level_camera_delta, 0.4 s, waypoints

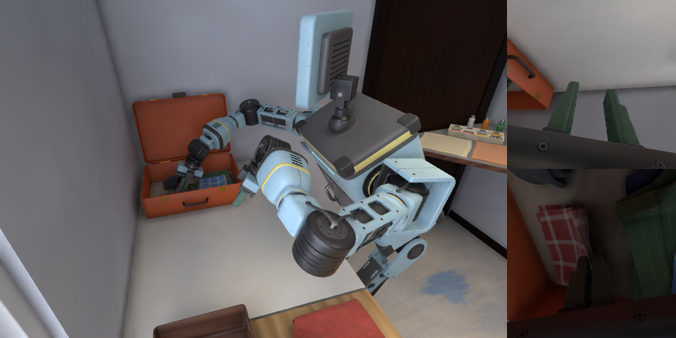R -348 713 1070, -46 88 -11, 85 48 21, 4. L -64 525 720, -52 85 12, -23 0 -97, 30. Base. Camera 773, -2 50 86, 100 3 0

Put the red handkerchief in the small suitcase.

R505515501501500496502 L500500500 B500500500
